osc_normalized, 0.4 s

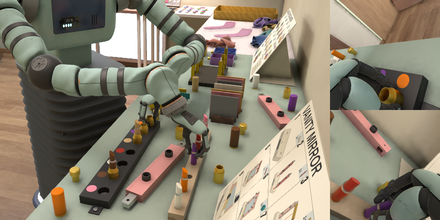R 644 16 57, 0 0 -100, 94 34 0, 10, tips 13 28 105, 20 49 106, 5 51 106. L 408 57 37, 0 0 -100, -5 100 0, 18, tips 13 -24 104, 21 -55 106, 5 -54 105. Base. Camera 1133 -500 513, -69 58 -43, 64 77 1

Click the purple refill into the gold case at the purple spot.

[0.002, 0.000, 0.000, 0.000, 0.000, 0.000, 1.00, 0.006, 0.050, -0.017, -0.004, -0.017, -0.007, 0.000, 0.002, -0.006, 0.000, 0.000, 0.000, 0.000, 0.000, 0.000, 0.91, 0.000, 0.000, 0.000, 0.000, 0.000, 0.000, 0.000, 0.000, 0.000, 0.000, 0.000, 0.000]
